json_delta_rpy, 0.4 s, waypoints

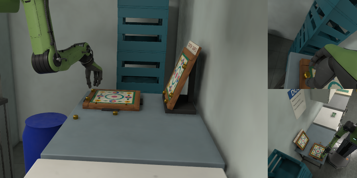R 435 -230 903, 0 0 -100, 98 -21 0, 33, tips 15 23 124, 24 71 126, 6 71 125, -10 40 66. Base. Camera -822 -852 1283, 92 29 -27, 31 -95 3

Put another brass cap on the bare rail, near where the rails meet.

{"arm": {"position": {"x": -0.2, "y": 0.1, "z": 12.2}, "thumb": {"thumb_x": 0.3, "thumb_y": 0.6, "thumb_z": 0.0}, "index": {"index_x": 0.0, "index_y": -0.1, "index_z": 0.0}, "middle": {"middle_x": 0.0, "middle_y": 0.1, "middle_z": 0.0}, "ring": {"ring_x": 0.0, "ring_y": -0.1, "ring_z": -0.4}}}
